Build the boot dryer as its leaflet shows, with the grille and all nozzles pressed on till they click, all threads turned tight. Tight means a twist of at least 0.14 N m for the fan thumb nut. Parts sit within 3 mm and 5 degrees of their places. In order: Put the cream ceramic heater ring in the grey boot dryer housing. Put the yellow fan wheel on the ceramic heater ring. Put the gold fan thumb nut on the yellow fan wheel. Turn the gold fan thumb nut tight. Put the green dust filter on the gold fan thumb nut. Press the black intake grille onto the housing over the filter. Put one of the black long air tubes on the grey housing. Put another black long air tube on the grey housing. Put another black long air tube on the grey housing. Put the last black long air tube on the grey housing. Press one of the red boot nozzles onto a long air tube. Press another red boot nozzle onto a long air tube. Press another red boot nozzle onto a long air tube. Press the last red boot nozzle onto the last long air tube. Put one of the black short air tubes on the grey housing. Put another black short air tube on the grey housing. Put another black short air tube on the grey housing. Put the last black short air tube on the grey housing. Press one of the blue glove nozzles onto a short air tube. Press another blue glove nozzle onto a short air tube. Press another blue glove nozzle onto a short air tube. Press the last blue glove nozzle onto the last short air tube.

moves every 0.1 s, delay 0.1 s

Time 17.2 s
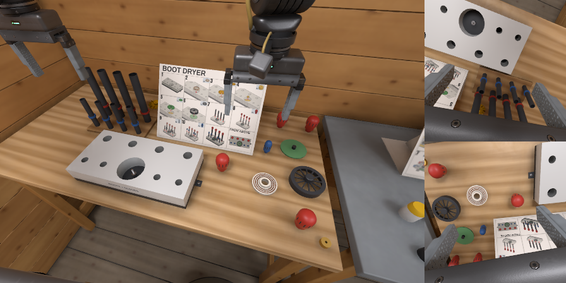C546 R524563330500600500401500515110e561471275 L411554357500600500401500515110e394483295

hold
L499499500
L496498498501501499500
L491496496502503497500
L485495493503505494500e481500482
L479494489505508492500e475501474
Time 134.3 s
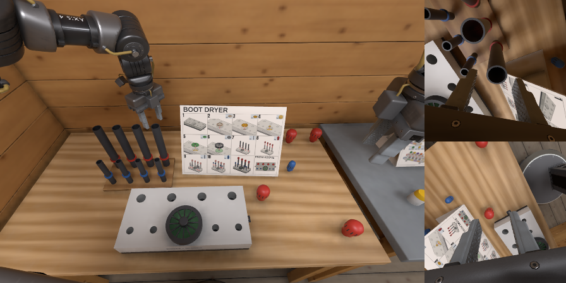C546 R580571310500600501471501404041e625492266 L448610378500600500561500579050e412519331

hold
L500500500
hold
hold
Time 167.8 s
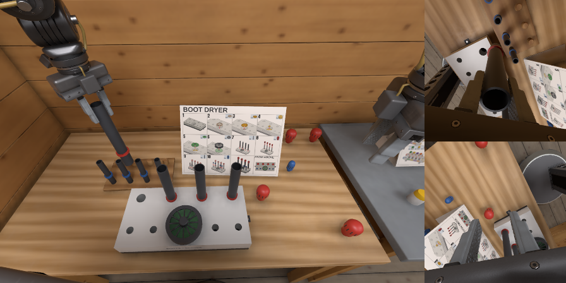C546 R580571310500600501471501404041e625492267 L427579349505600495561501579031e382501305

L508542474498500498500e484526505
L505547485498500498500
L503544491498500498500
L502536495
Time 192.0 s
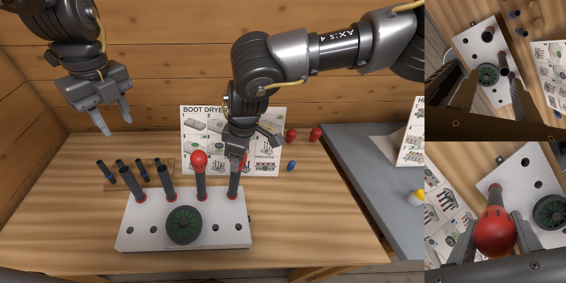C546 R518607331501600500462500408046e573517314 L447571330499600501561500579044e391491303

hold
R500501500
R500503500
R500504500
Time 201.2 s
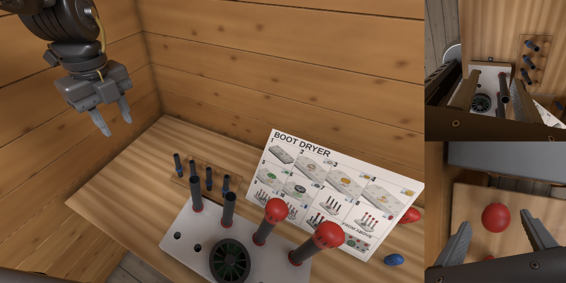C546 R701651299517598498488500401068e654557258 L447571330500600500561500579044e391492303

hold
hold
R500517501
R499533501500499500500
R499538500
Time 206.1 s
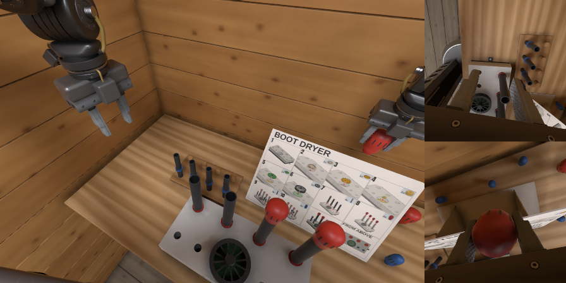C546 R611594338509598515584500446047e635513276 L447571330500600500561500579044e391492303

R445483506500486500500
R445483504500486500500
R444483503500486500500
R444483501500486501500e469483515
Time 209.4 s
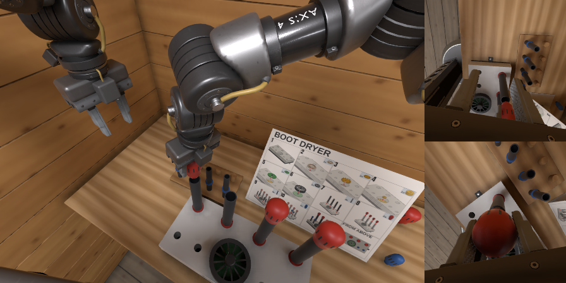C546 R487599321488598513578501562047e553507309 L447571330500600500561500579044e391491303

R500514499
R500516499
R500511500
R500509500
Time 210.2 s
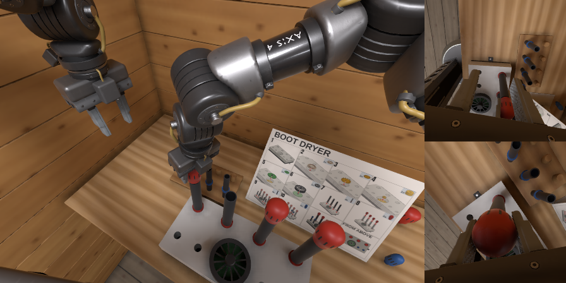C546 R487607321488598513578501562047e551512312 L447571330500600501561500579044e391492303

R500513500
R500511501
hold
hold
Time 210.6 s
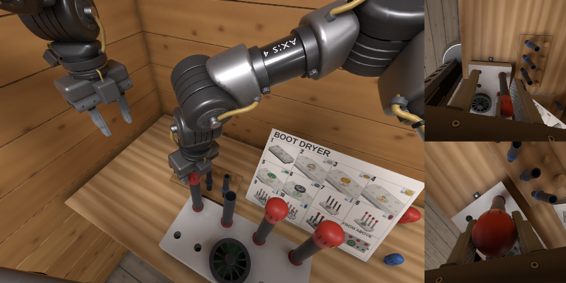C546 R487608322488598513578501562047e551513312 L447571330500600501561500579044e391492303

hold
R500502500e499497499
R500496500500500500500
R500494500
hold
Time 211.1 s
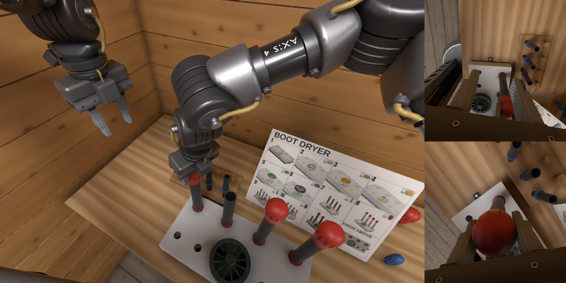C546 R487608321488598513578501562047e551512311 L447571330500600500561500579044e391492303

hold
hold
hold
hold
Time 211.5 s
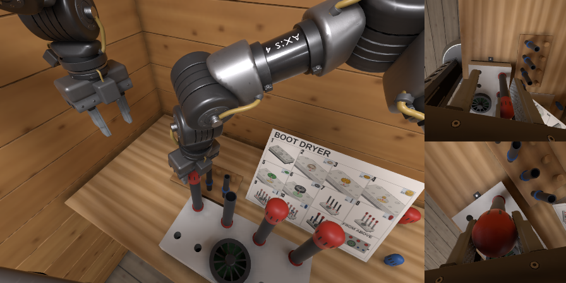C546 R487607321488598514578501562047e551512311 L447571330500600500561500579044e391492303

R500502500
R500504499
R500504499
R500503500500500500513
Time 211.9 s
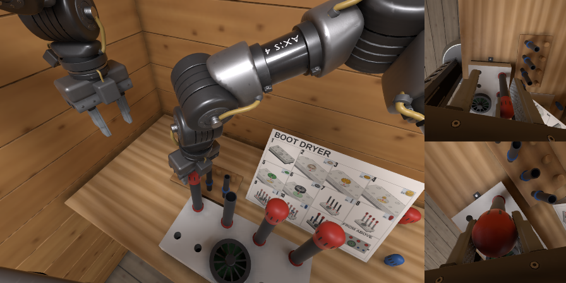C546 R487608321488598513578501562047e551512311 L447571330500600500561500579044e391492303

hold
hold
hold
R500498499
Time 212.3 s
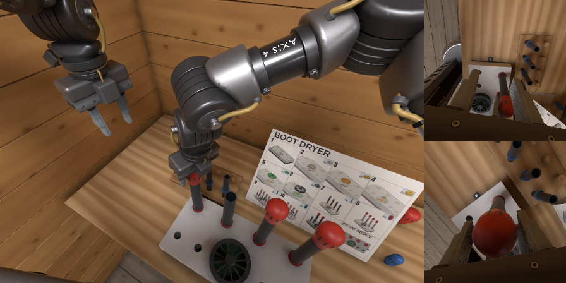C546 R487609321488598513578501562060e550513311 L447571330500600500561500579044e391492303

R500490499
R500480500
R501469500
R503462500
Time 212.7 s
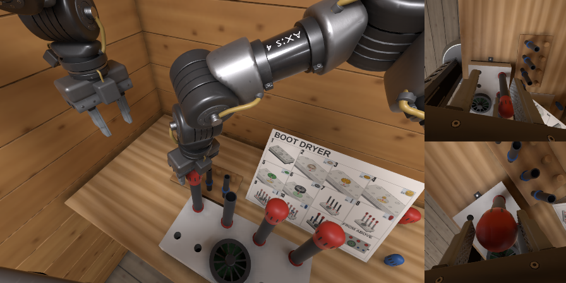C546 R487605321488598513578501562060e551510310 L447571330500600500561500579044e391492303

R516463499
R532470499499500499500
R548483499
R555493498499500499508e551491494
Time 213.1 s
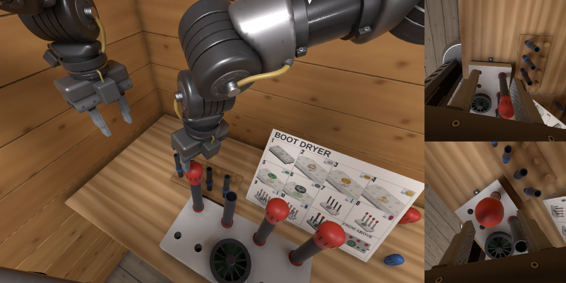C546 R494591321489598513578500562060e560501306 L447571330500600500561500579044e391492303

R558500498499500499500e553496493
R558501498498500499500e553499491
R558502498e554503490
R556503498499500499500e552503487
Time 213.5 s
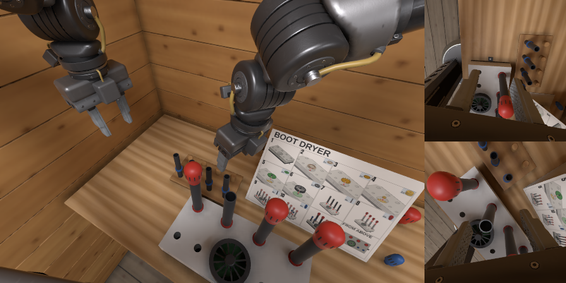C546 R516589320490599512578501562068e581499303 L447571330500600500561500579044e391492303

R558504498499500498500
R558503498
R558503498498500499500
R558503498
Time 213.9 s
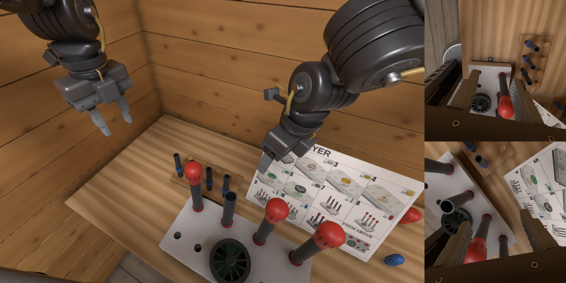C546 R539590319491599511578500562068e602501297 L447571330500600500561500579044e391492303

R558504498499500499500e545508473
R557503498499500498500
R556503498
R556503498499500498500
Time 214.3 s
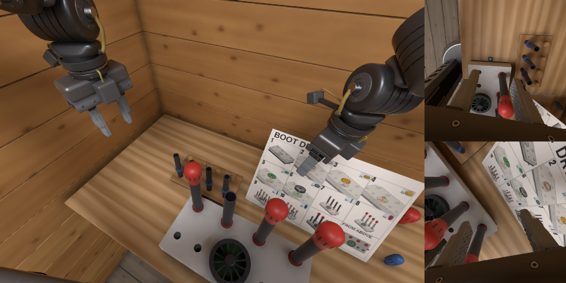C546 R563592318492599509578501562068e621505286 L447571330500600500561500579044e391492303

R557503498
R558503498499501499500e530513468
R557503498499500499500e527512468
R557503498499500498500e523512471
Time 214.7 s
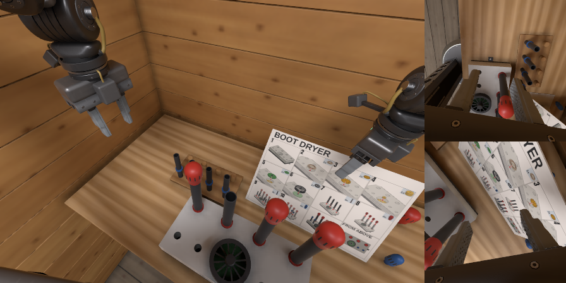C546 R586593317493599508578501562068e636511273 L447571330500600500561500579044e391492303

R557503498499500498500e521514473
R558503499e518513475
R558503499499500498500e513507477
R558503498499500498500e509503480
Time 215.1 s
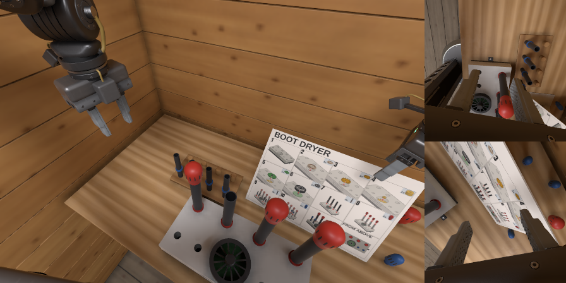C546 R609595316494600506578501562068e646517261 L447571330500600500561500579044e391492303

R558502499499500498500e508504483
R557503499e507506487
R557505499499501498500
R556509499
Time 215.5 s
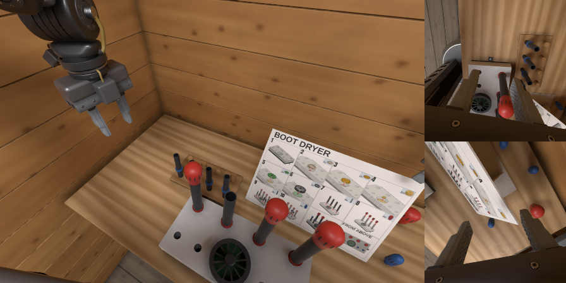C546 R633596315495600505578501563068e649519253 L447571330500600500561500579044e391492303

R555516499499500498500
R552524499499500498500
R545533500499500498500
R539540500
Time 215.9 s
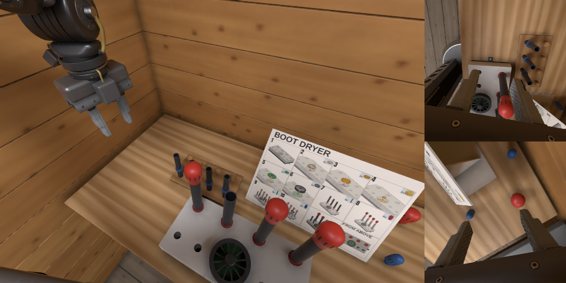C546 R654602314496600503578501562068e651524252 L447571330500600500561500579044e391492303

R531547500499500498500e504527510
R525551501e504532510
R518554501500500498500e504536509
R513554501500500498500e503537508
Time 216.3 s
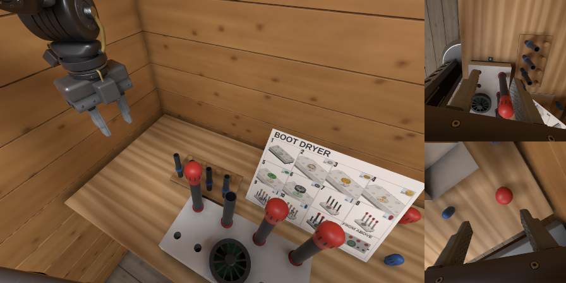C546 R668621313497600501578502562068e653534257 L447571330500600501561500579044e391492303

R508552501500500498500e501535509
R505548501500500498500e499531509
R502539502e499524507
R500530501500500499500
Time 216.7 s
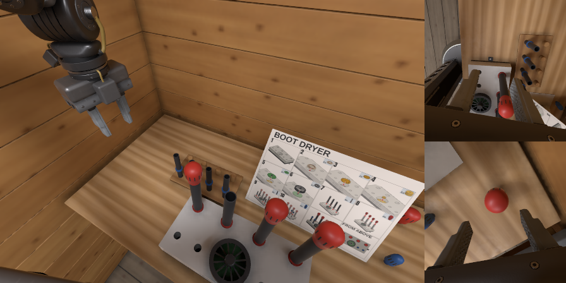C546 R672642313499600500578501562068e653548260 L447571330500600500561500579044e391492303

R500521501
R500514500
R499507500
hold
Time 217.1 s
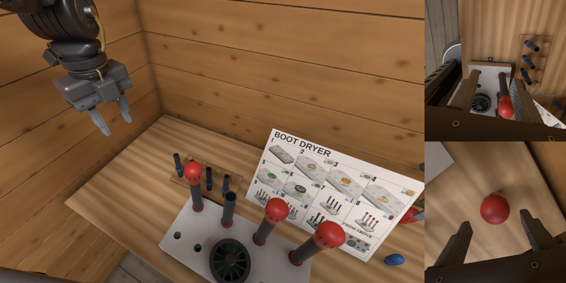C546 R673651313500600500578500562068e652553263 L447571330500600500561500579044e391491303

hold
R500500500
hold
R500508501
R499523502
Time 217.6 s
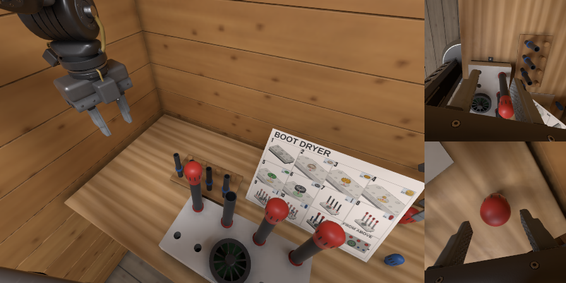C546 R672652313500600500578500562068e652554263 L447571330500600500561500579044e391491303

R499533501
R500533501
R500525500
R500514500
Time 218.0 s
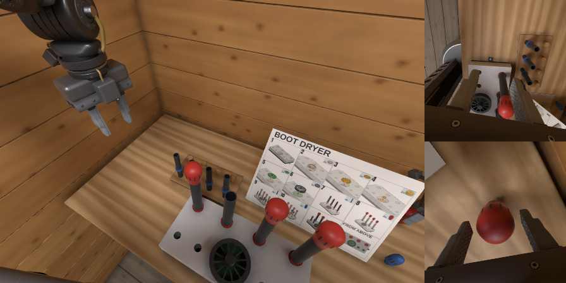C546 R672663314500600500578500562068e650560266 L447571330500600500561500579044e391491303

R500505500501501500500
R500501500
hold
hold
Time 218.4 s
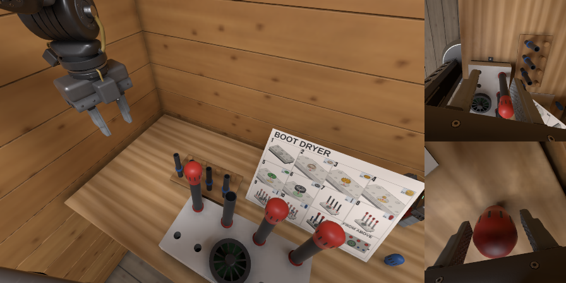C546 R672667314500600500579500562068e650562267 L447571330500600500561500579044e391491303

R500500500500500500460
R500500500500500500460
R500500500500500500460
R500500500500500500460
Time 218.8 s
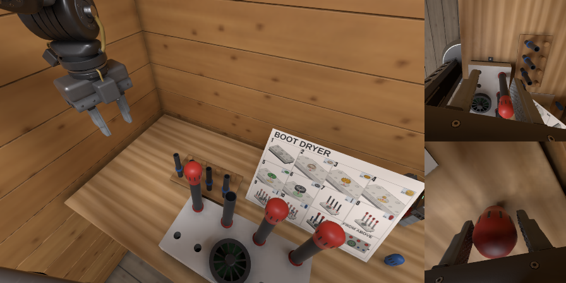C546 R672667314500600500579500562052e650562267 L447571330500600500561500579044e391491303

R500500500500500500460
R500500500500500500490
R500500500500500500490
R500500500500500500490
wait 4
R500492500
R499482500
R499470500
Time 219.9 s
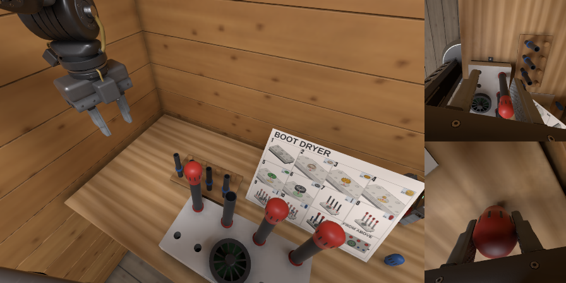C546 R672666314500600500579500562046e650562267 L447571330500600500561500579044e391491303

R498462499
R497452500
R496447500
R494444500
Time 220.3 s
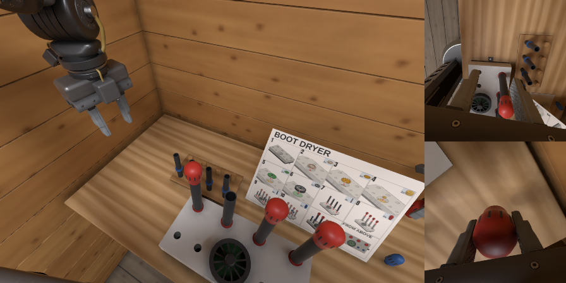C546 R672654314500600501579500562046e652554262 L447571330500600500561500579044e391491303

R492444500
R488443501
R485444502e498470496
R480446502e495463499
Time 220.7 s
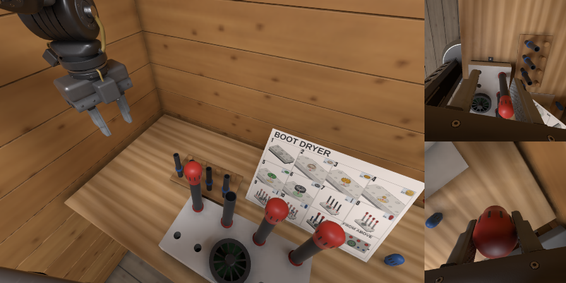C546 R669629314500600501579499562046e654544257 L447571330500600500561500579044e391491303

R475449503e493463501
R468453503e492466500
R462457504e490467502
R456466505e490472504
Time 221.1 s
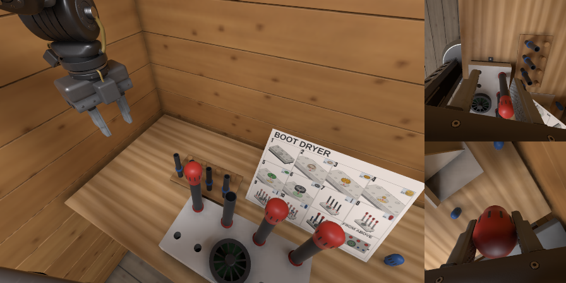C546 R659608316500600501579499562046e652530256 L447571330500600500561500579044e391492303

R450474506e489476507
R445485506e487477511
R443493506e487481514
R441497505e487485516
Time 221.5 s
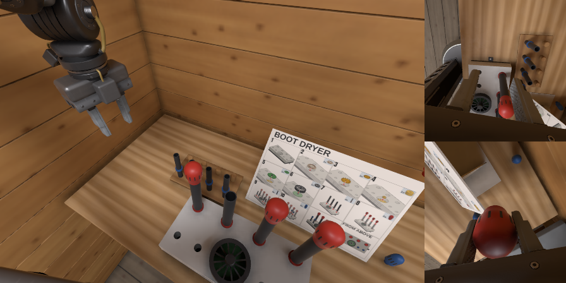C546 R640597318501600500579499562046e647519258 L447571330500600500561500579044e391491303

R442499504
R442500503
R441499503
R441499501
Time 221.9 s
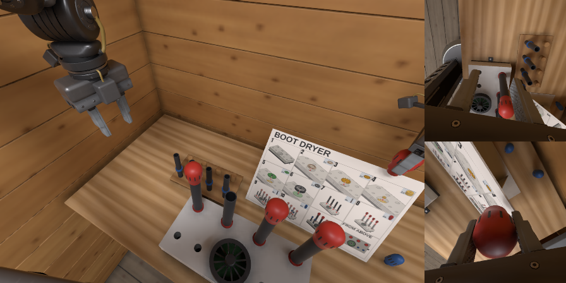C546 R617596320501600500579499562046e642514265 L447571330500600500561500579044e391492303

R441499500e476488527
R440499499
R441499498
R441500496
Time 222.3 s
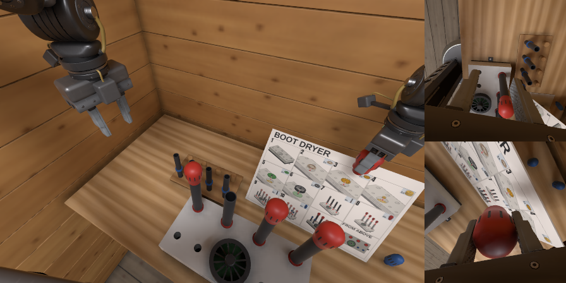C546 R594596320501600500579499562046e633510276 L447571330500600500561500579044e391492303

R442500495
R442500494e462489527
R442499493
R442498491
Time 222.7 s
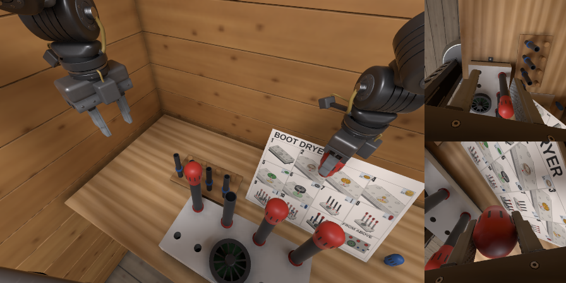C546 R570595318500600500579499562046e620506288 L447571330500600500561500579044e391492303

R442498490
R442499490
R444500489
R444500489e449493516
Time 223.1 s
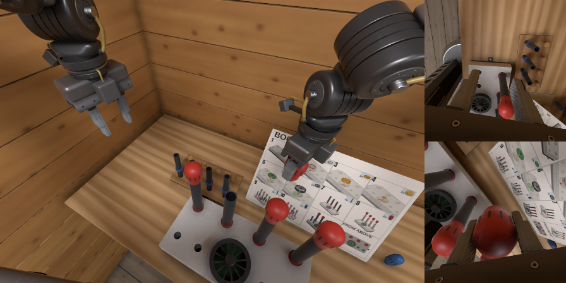C546 R547595315500600500579499562046e602502298 L447571330500600500561500579044e391491303

R444500489
R447501489
R453502490
R463505492
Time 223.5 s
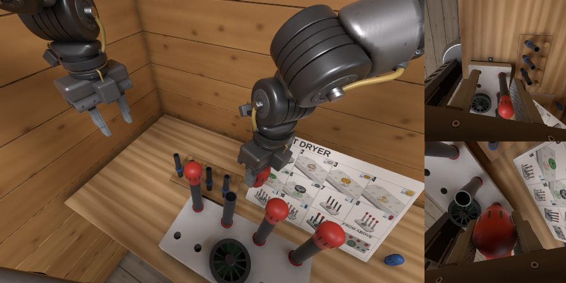C546 R525595311500600500579500562046e581501304 L447571330500600500561500579044e391492303

R473507494500500500500
R485510497
R495509499
R500506500
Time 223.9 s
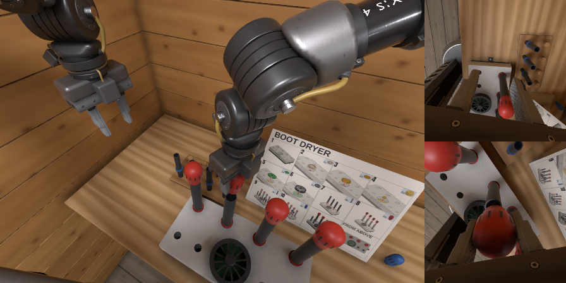C546 R513598308501600500579499562046e569503307 L447571330500600500561500579044e391492303

hold
hold
hold
R500500498499499499500
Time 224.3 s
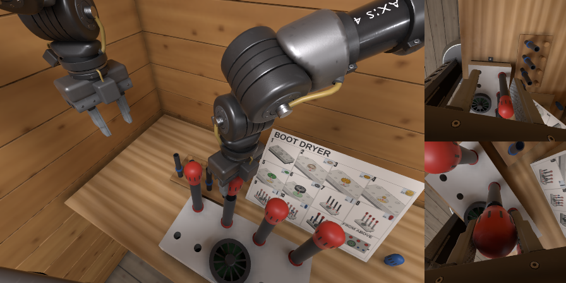C546 R512599308500600500579500562046e569504308 L447571330500600500561500579044e391492303

R500502496498499499500
R501507497
R501513499
R501513500
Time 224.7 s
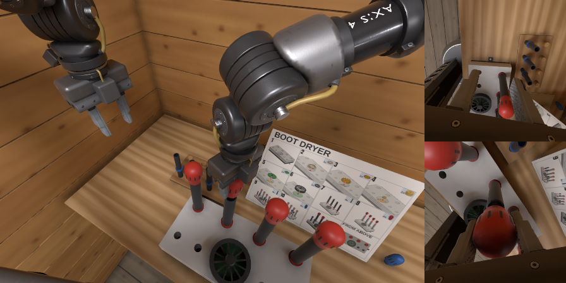C546 R512601307501600498578500562046e568505308 L447571330500600500561500579044e391492303

R500511500
R500509500
R500510499
R500511499
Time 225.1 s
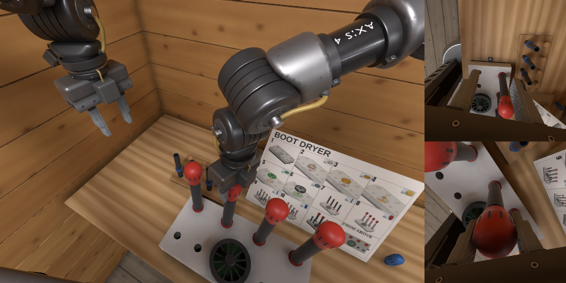C546 R512606307501600498578500562046e567508310 L447571330500600500561500579044e391492303

R500512499e494506503
R501512500
R501513500
R501511500
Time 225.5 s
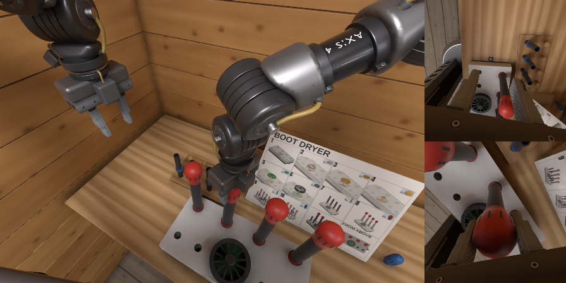C546 R512609308501600499578500562046e566510312 L447571330500600501561500579044e391492303

hold
hold
hold
R501502500
R500496499
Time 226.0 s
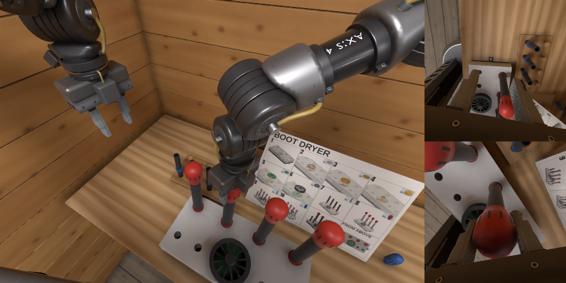C546 R512609308501600499578500562046e567510312 L447571330500600501561500579044e391492304

R500495500500500500500
R500495499
hold
hold
